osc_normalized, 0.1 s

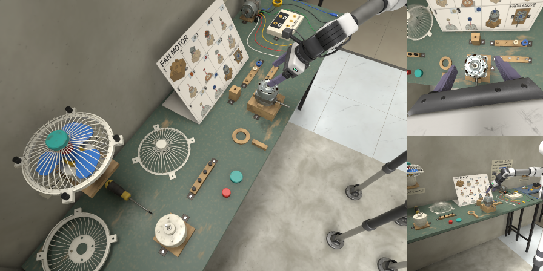R 730 67 190, 55 16 -82, 26 -97 -2, 88. Base. Camera 548 732 913, 31 -39 -87, -84 -53 -6

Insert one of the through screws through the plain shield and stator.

[0.028, -0.055, 0.003, 0.040, 0.098, -0.169, 0.14, 0.000, 0.000, 0.000]
